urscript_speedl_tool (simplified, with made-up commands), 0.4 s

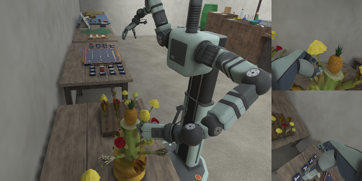R -37 354 1526, 0 100 0, -90 0 -43, 81, tips 13 -10 103, 18 89 104, 3 90 105, -11 90 102. L 35 466 585, -37 46 81, 93 13 35, 0, tips 13 -31 104, 13 -51 105, 5 -38 53, -9 -37 47. Base. Camera 1513, 1 47 88, 100 -3 0

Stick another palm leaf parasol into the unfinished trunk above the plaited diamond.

right: speedl(in_tool([0.000, 0.000, 0.000, 0.00, 0.00, 0.00]), a=5)
right: rq_move(0)
right: set_thumb([0.000, 0.000, 0.000])
right: set_index([0.000, 0.000, 0.000])
right: set_middle([0.000, 0.000, 0.000])
right: set_ring([0.000, 0.000, 0.000])
left: speedl(in_tool([-0.039, 0.003, 0.049, 0.00, 0.02, 0.00]), a=5)
left: rq_move(255)
left: set_thumb([-0.001, 0.005, 0.002])
left: set_index([0.000, -0.003, 0.003])
left: set_middle([0.000, 0.000, 0.000])
left: set_ring([0.000, 0.000, 0.000])
set_base([0.000, 0.000, 0.000])
